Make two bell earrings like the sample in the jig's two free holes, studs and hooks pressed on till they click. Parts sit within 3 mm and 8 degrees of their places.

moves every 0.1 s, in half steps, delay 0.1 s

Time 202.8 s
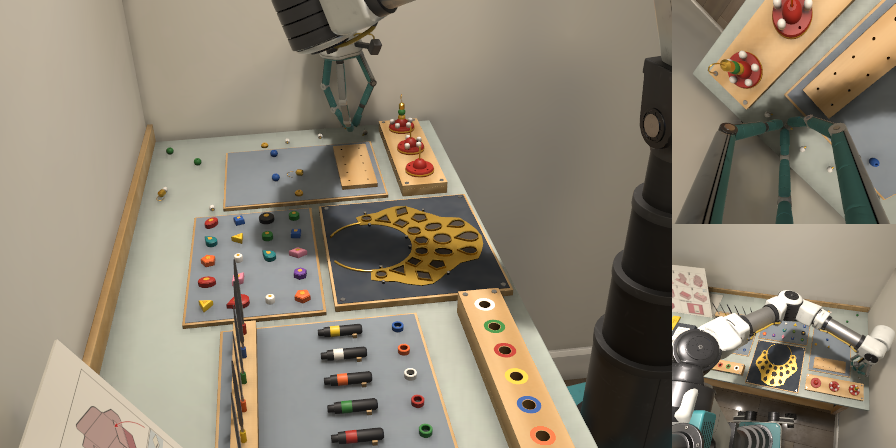C532 R503654595516599503407516467008t500491700i511506701m492505700e490570501

R519482454500528437500m501498500
R520486456502528436500m502500500
R520488456502526436500m501502500e515520515
R522492457507524436500m500502500
R524494456509524435500e524522531
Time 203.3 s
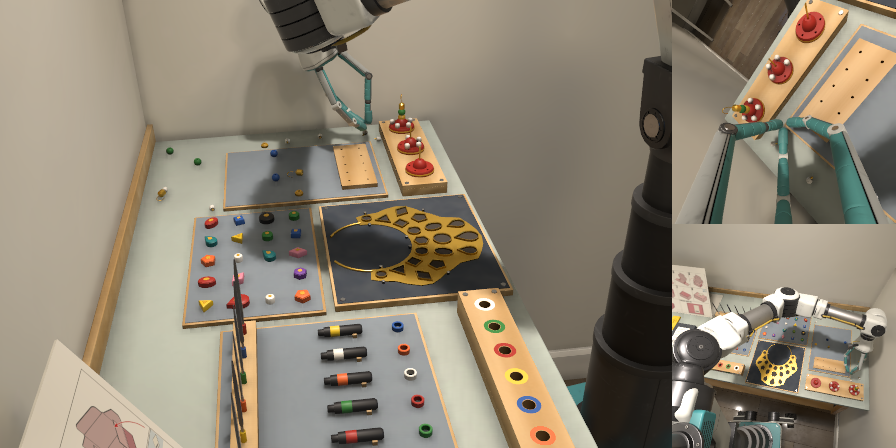C532 R510650585560580495420559486006t500491700i510505701m493504700e491572501

R528496453511522435500e526518541
R532498455511520435500e533512552
R535500456511516442500e538520555
R540504460512512449500e540524555
R541508467510510461500e538522544
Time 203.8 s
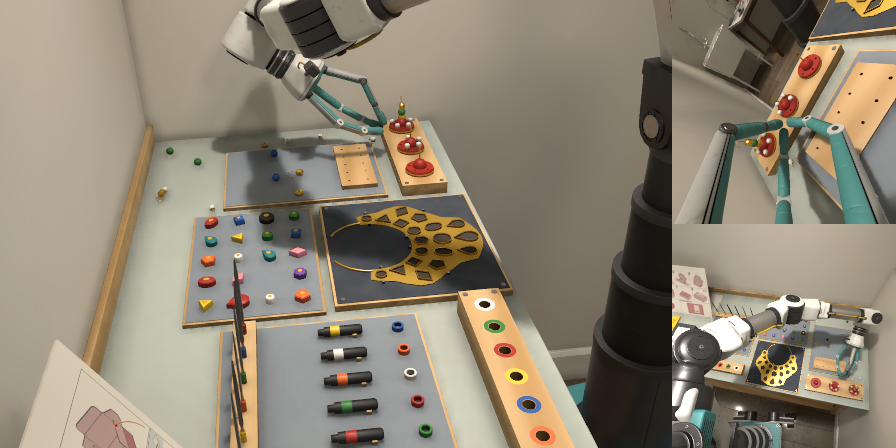C532 R517649576587548491452588501006t500491700i510505701m493504700e496575509

R545514475506506474500e527518530
R538514485503504486500
R526506494
hold
R508498497500500500500
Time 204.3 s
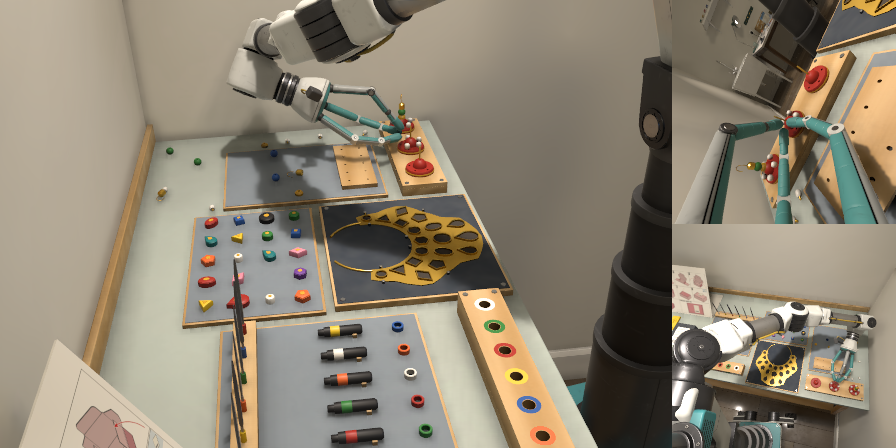C532 R524650573592538489463593505006t500491700i510505701m493504700e499578511

hold
hold
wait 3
R504496495
hold
hold
